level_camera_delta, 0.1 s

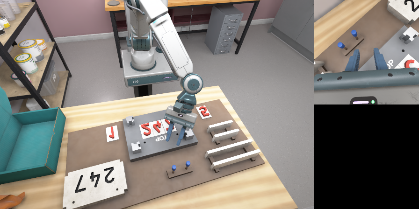R 66 575 320, -26 78 -57, -91 0 41, 32. Base. Camera 702, 0 76 66, 100 0 0

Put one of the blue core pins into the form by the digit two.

R501501476499481500500 B500500500
